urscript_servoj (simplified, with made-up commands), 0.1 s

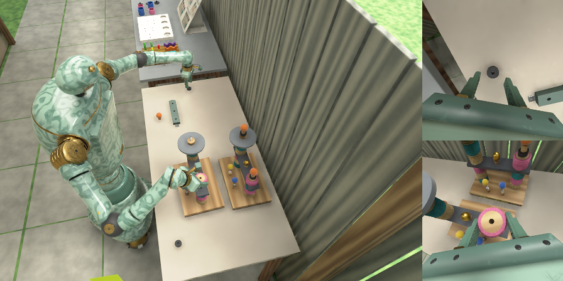R joints 48 43 -28 107 91 -93 23, 570 -218 221, 48 43 -76, 67 -74 0, 55. L joints 48 64 -41 55 102 -96 -5, 452 620 53, 0 0 -100, -31 -95 0, 52. Torso joints 304. Base. Camera 625 -856 1309, -1 62 -79, 100 2 0
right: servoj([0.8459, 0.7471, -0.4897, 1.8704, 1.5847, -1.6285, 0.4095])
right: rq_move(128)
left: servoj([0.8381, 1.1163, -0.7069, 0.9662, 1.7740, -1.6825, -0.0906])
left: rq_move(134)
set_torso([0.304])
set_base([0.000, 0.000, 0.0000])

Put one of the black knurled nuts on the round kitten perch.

right: servoj([0.7786, 0.7348, -0.4825, 1.8526, 1.5225, -1.5631, 0.3450])
right: rq_move(158)
left: servoj([0.8138, 1.0704, -0.7078, 0.9027, 1.7266, -1.6091, -0.1525])
